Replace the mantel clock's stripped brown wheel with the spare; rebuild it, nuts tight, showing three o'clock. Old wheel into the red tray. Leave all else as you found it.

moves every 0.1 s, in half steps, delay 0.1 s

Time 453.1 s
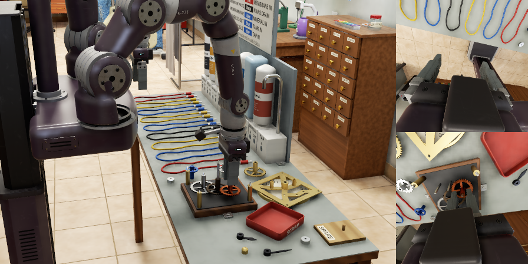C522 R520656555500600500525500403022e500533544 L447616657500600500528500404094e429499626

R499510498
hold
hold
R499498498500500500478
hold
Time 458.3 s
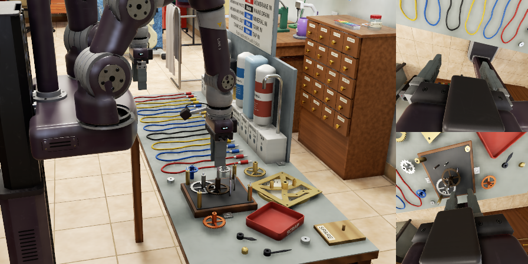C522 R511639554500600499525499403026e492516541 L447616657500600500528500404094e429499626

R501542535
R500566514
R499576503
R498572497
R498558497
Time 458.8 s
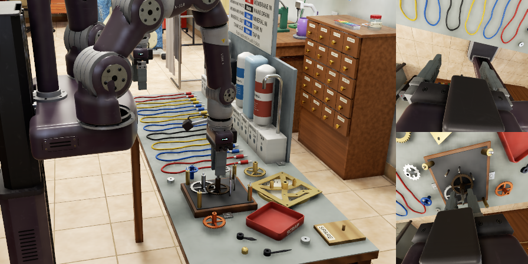C522 R511653561499600499525499403026e496527550 L447616657500600500528500404094e429499626

R499538498
R499522498
R499510498
hold
hold
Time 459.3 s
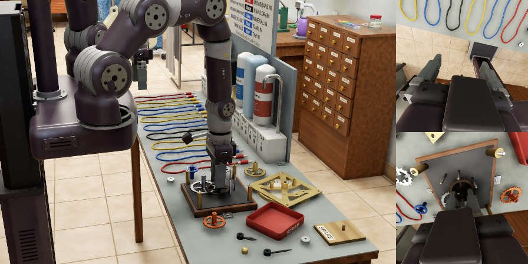C522 R511660561500600500525500403026e499535552 L447616657500600500528500404094e429499626

R499498498502500499474
hold
hold
hold
hold
hold
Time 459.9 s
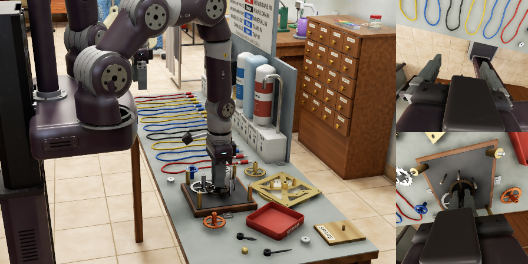C522 R511660561500600500525500403014e499535552 L447616657500600500528500404094e429499626

R499476498
R499452498
R497432499
R497418499
R499414498
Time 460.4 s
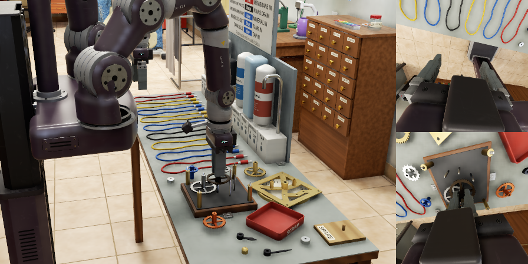C522 R511650561500600501525501403014e496528550 L447616657500600500528500404094e429499626

R501414497
R507430493
R516446485
R538472463
R559496443
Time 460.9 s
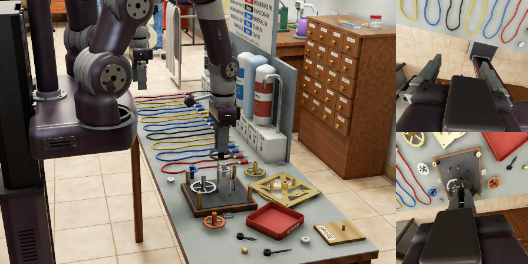C522 R514632559500600501525501403014e488513542 L447616657500600500528500404094e429499626

R572520435
R574532434
R571540433
R569544434
R565554439
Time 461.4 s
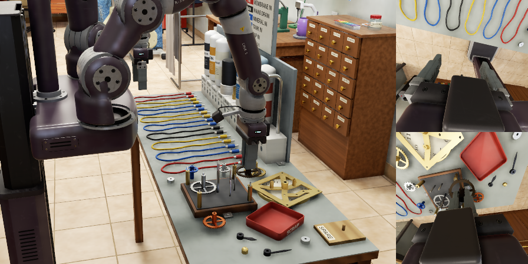C522 R532639542499600501525501403014e500519532 L447616657500600500528500404094e429499626

R560560442
R551556453
R538546463
R524532475
R514518484
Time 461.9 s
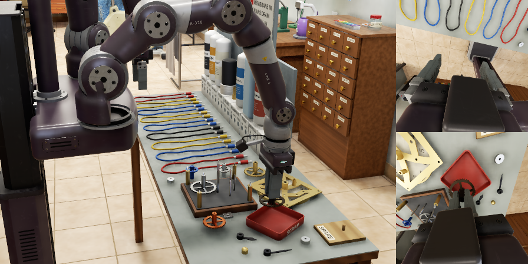C522 R546653530499600501525501403014e512534524 L447616656500600500528500404094e429499626

R507508493
hold
hold
R497498499
hold
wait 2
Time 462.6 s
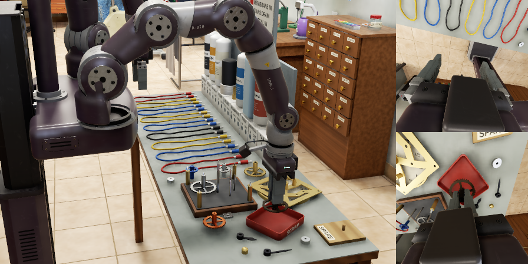C522 R547655528500600500525500403014e514537523 L447616657500600500528500404094e429499626

R498498501
hold
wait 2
R501518494
R502536492
R500544493
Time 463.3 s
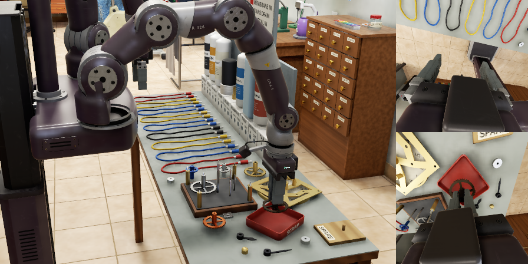C522 R547656528500600500525500403014e514538523 L447616657500600500528500404094e429499626

R501538497
R497528499
R497518499
hold
hold
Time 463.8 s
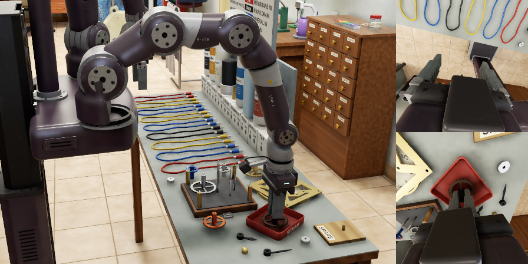C522 R548665528500600500525500403014e517546523 L447616657500600500528500404094e429499626

hold
R499500498
R499498498500500500515
R499498498500500500512
hold
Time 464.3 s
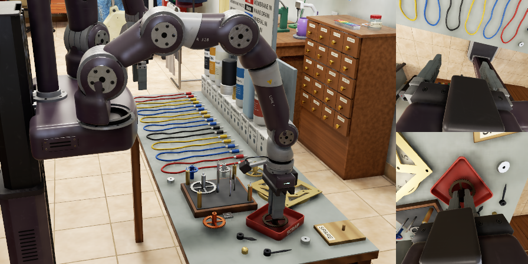C522 R548665527500600500525500403026e517546523 L447616657500600500528500404094e429499626

hold
R498494501
R498478501
R498460504500500500503
R497456518
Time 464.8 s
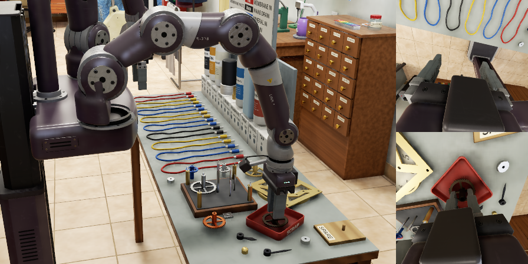C522 R548663528500600500525500403026e516544523 L447616657500600500528500404094e429499626

R496464538
R492478569
R491492594
R492498605
R491498608
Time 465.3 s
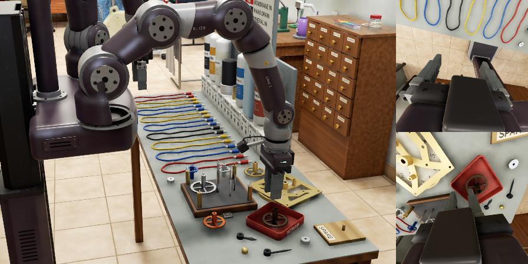C522 R547656541500600500525500403029e513539532 L447616656500600500528500404094e429499626

R490498606
R491498608
R491498608
R491498608
R491498608502500499500
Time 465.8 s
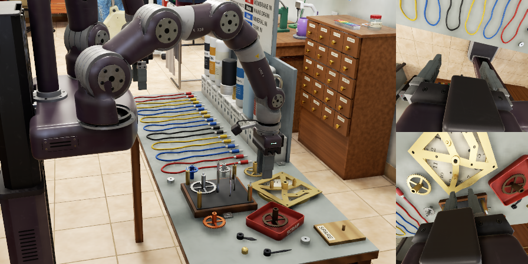C522 R545656570500600499525500403029e508543549 L447616657500600500528500404094e429499626

R490498606
R492498591
R494498573
R496500550
R498500530
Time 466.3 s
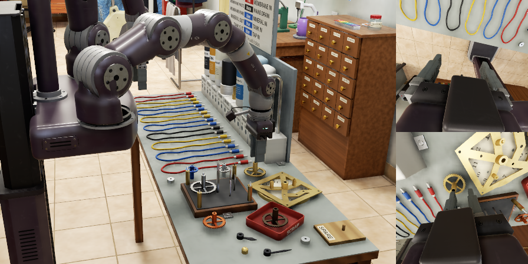C522 R543656595500600499525499403029e503552562 L447616657500600500528500404094e429499626

R497498514
hold
R499498498
hold
hold
hold
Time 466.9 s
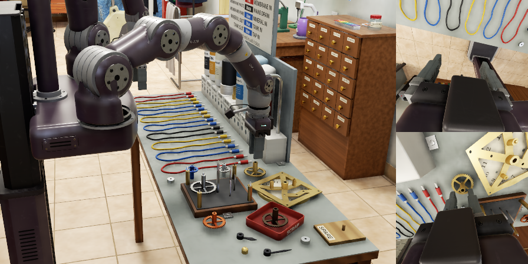C522 R542656599500600500525500403029e502554564 L447616657500600500528500404094e429499626

R501498497
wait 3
R500516496
R498532494
R498540494
R500538496
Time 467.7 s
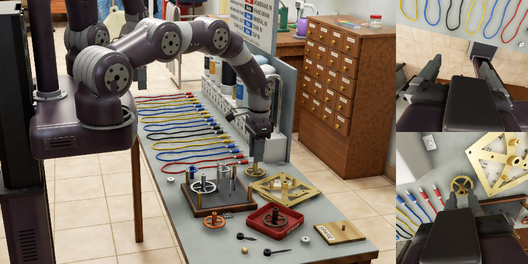C522 R543658599500600500525500403029e503557564 L447616657500600500528500404094e429499626

R499528498
R499518498
R499508498
hold
hold
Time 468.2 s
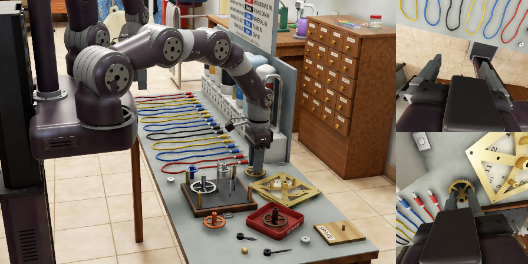C522 R543666599500600500525500403029e503563564 L447616657500600500528500404094e429499626

R499498498500500500471
hold
hold
hold
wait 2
R499478498
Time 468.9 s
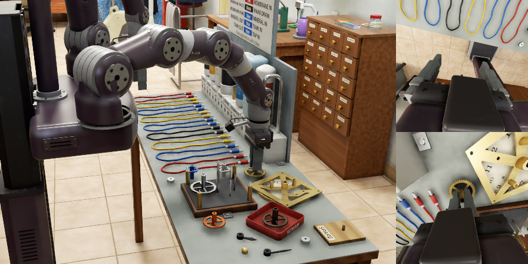C522 R543666599500600500525500403014e503563565 L447616657500600500528500404094e429499626

R497454495
R489434486500502500500
R477426472500506500500
R466420458498510501500
R457420444498514501500
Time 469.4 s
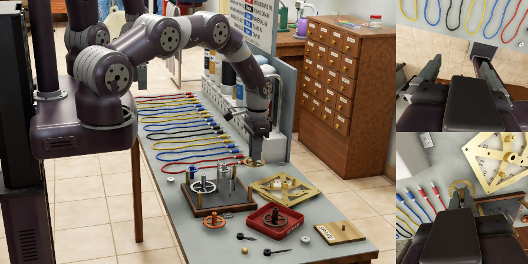C522 R541655596501600501523500403014e502550563 L447616657500600500528500404094e429499626

R449428435499518503500
R443440430499520503500
R440448425498522501500
R439456423497522502500
R436462422498522504500
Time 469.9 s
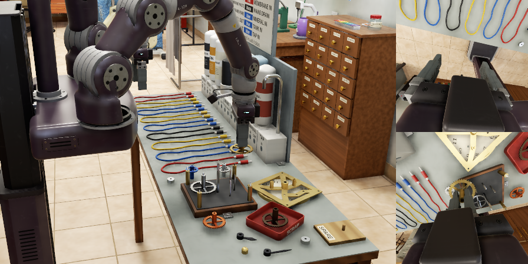C522 R528638580501600501507501400014e494525553 L447616657500600500528500404094e429499626

R436470422499522503500
R443484430498520501500
R454498444498518501500
R472508463498516501500
R485512481498514501500
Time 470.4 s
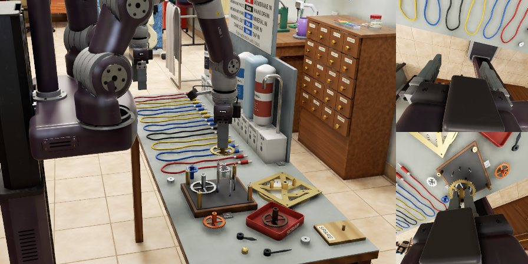C522 R513632563500600500489500401014e487513544 L447616657500600500528500404094e429499626

R495508492500510500500
R498502497500504500500
hold
hold
R497510499
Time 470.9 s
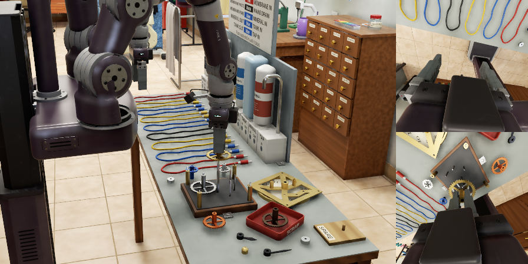C522 R512634560500600500482500402014e487514543 L447616657500600500528500404094e429499626

R497520499
R497522499
R499516498
R499508498
hold
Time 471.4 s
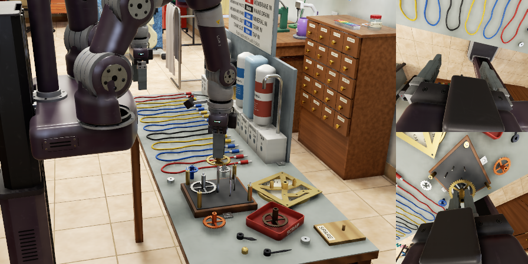C522 R511638560500600500482500402014e489517545 L447616657500600500528500404094e429499626

hold
R499510498
R499520498
R499520498
R499514498502496499500
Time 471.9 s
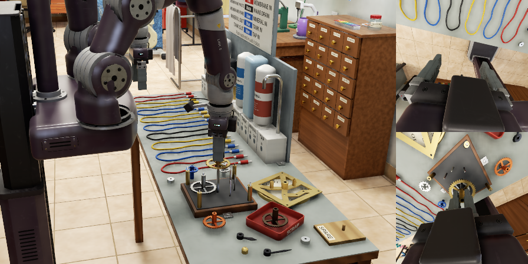C522 R511641560500600500482500402014e491519546 L447616657500600500528500404094e429499626

R499508498502470499500
R499502498500444500500
R497498499500432500500
R497498499500430500500
R496498498500428500500
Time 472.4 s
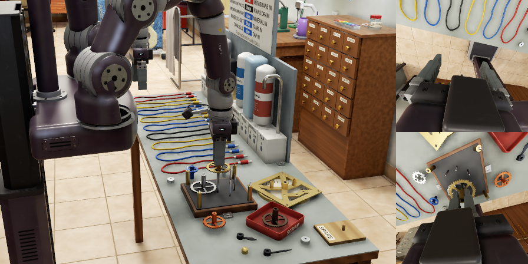C522 R511643561500600500515500401014e492521547 L447616657500600500528500404094e429499626

R498500497500430500500
R498500497500438500500
R499502498500452500500
R497500499500472500500
hold
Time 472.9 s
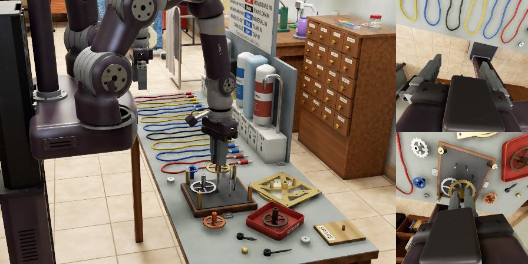C522 R511644561500600500566500425014e492521547 L447616657500600500528500404094e429499626

R499498498500498500500
hold
R499502498
R499516498
R498534497
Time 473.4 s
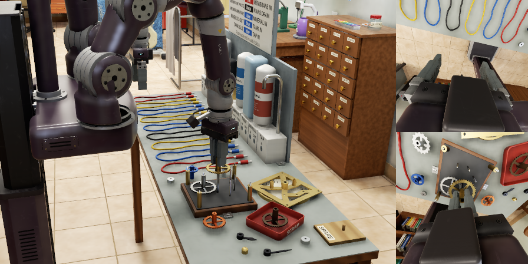C522 R511644561500600500570500429014e492521547 L447616657500600500528500404094e429499626

R499548498
R499554498
R497552499
R496542498
R498528497
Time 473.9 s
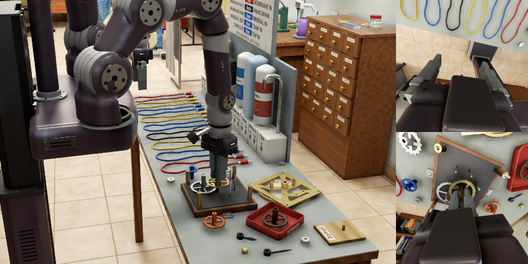C522 R511656561500600500570500429014e497532550 L447616657500600500528500404094e429499626

R498516497
R497506499
hold
hold
hold
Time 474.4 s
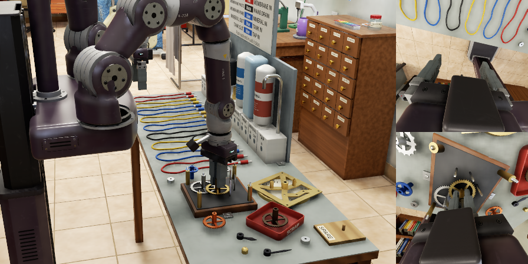C522 R511661561500600500570500429014e498536551 L447616657500600500528500404094e429499626

R498500497500500500515
R498498497500500500514
hold
R499498498
R499496498
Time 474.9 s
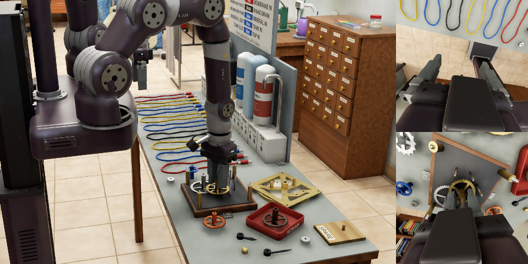C522 R511661560500600500570500429028e498536551 L447616657500600500528500404094e429499626

R499476498
R499452498
R499430498
R499420498
R500420496
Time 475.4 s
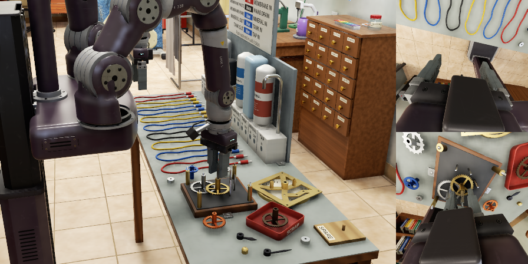C522 R511650560501600500570500429028e495528549 L447616657500600500528500404094e429499626

R499434487499500503494
R495460458499504503500
R492488429500508500500
R491516408500512500500e527500457 Le499500498
R490536404500516500500
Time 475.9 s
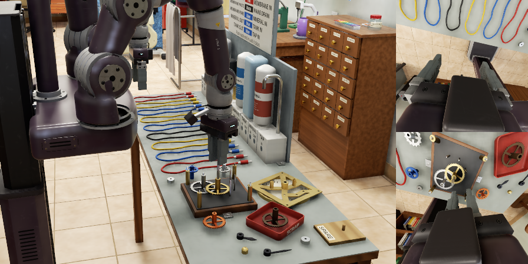C522 R510639550500600500567500426022e490516540 L447616657500600500528500404094e429499626

R489550402498518501500
R488556408498518501500e530548443 Le501500502
R490554421500516500500e531548449
R493546441499516498500e532542458
R494534461500514500500e529532472
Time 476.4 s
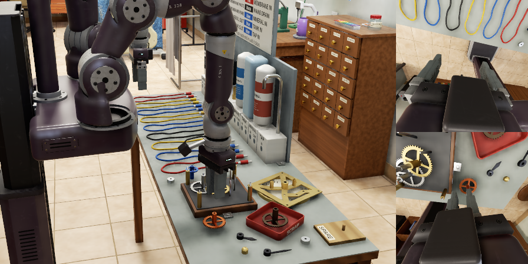C522 R508652528500600500555500417022e500525527 L447616657500600500528500404094e430499626

R497522476500512500500
R498510489
hold
hold
hold
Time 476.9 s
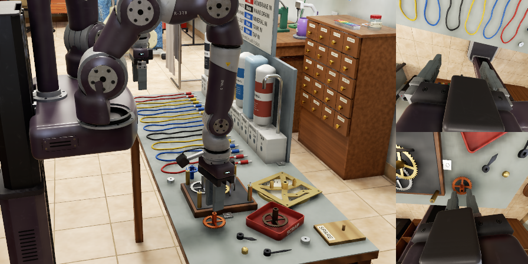C522 R508657524499600500550500413022e504530523 L447616657500600500528500404094e430499627

hold
hold
hold
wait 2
R497514499
R497530499
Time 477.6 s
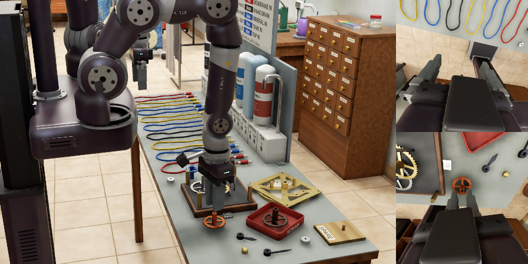C522 R508657524500600500550500413022e504530523 L447616657500600500528500404094e430499627

R499536498
R499532498
R499526498
R498516501
R500506500501502497500
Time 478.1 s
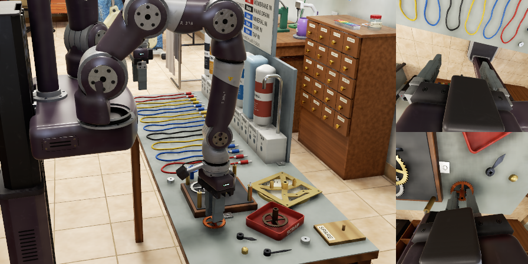C522 R508665524499600500550500413022e508538523 L447616657500600500528500404094e430499626

hold
hold
R497500499500500500478
hold
hold
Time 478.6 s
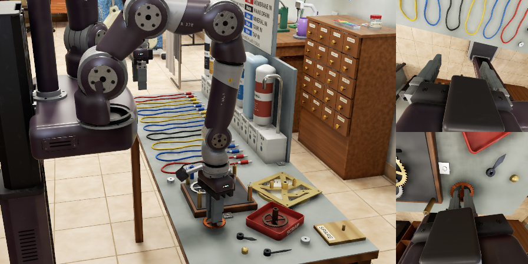C522 R508666524500600500549500413011e508539523 L447616657500600500528500404094e430499627

hold
R499498498
hold
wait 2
R500476500
R499450503
